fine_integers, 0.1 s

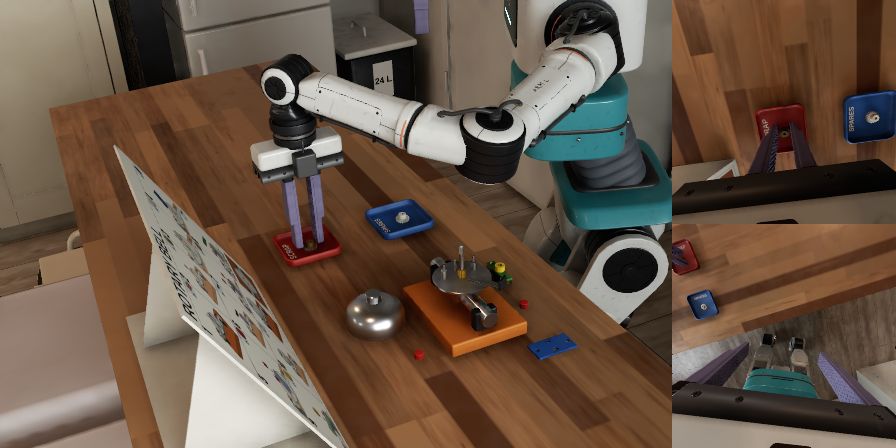R 304 19 1166, 0 0 -100, 0 -100 0, 128. L 497 390 938, 0 0 -100, -90 -43 0, 23. Base. Camera 310 1528 1616, 11 -86 -50, -99 -7 -9
30411,1946,116579,31415,1,-5,12800,49746,39044,93755,26536,-16808,-29,2268,0,0,0

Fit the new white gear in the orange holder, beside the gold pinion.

30410,1948,116579,31415,2,-5,12800,49745,39045,94161,26542,-16798,-3,2268,-9,-3,-1
